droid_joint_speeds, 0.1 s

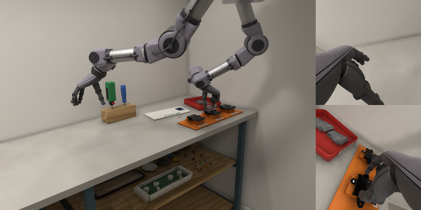R joints -29 6 90 -18 -91 145, 101 -398 867, 0 -1 -100, -75 -66 1, 26, tips 15 18 124, 23 76 125, 5 43 74, -11 40 66, -27 38 60. L joints 29 -15 55 160 49 -169, 623 5 996, 0 0 -100, -100 0 0, 96, tips 15 12 123, 26 -105 124, 5 -106 125, -16 -106 122, -40 -102 103. Torso joints 788. Base. Camera 114 1005 1298, 19 -94 -29, -98 -19 -3

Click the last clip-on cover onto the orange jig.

[-0.06, -0.02, 0.02, 0.00, 0.07, 0.02, 0.74, 0.001, 0.020, 0.000, -0.005, -0.014, 0.000, 0.000, 0.000, 0.000, 0.000, 0.000, 0.000, 0.000, 0.000, 0.000, 0.00, 0.00, 0.00, 0.00, 0.00, 0.00, 0.00, 0.000, 0.000, 0.000, 0.000, 0.000, 0.000, 0.000, 0.000, 0.000, 0.000, 0.000, 0.000, 0.000, 0.000, 0.000, 0.000, 0.000, 0.000, 0.00]
